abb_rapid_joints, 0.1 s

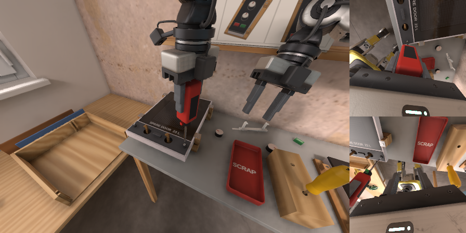R joints 127 57 -113 103 -46 94 -128, 367 -219 237, -25 30 -92, -17 -95 -26, 49. L joints 135 6 -110 90 -44 81 -68, 370 -32 264, 1 0 -100, 64 -77 0, 42. Torso joints 394. Base. Head 0 40. Camera 125 0 426, 77 0 -64, 0 -100 0
T_ROB_R: MoveAbsJ [127.2,56.8,-112.9,102.6,-46.0,93.5,-127.8], vmax, fine, tool0;
T_ROB_R: g_MoveTo 48.9;
T_ROB_L: MoveAbsJ [135.4,6.1,-109.7,89.7,-44.5,80.6,-68.4], vmax, fine, tool0;
T_ROB_L: g_MoveTo 41.9;
Set_torso [393.8];
Set_base [0.0,0.0,0.0];
Set_head [0.0,40.1];

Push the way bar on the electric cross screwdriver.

T_ROB_L: MoveAbsJ [135.2,5.9,-109.7,89.7,-44.6,80.3,-68.3], vmax, fine, tool0;
T_ROB_L: g_MoveTo 31.9;
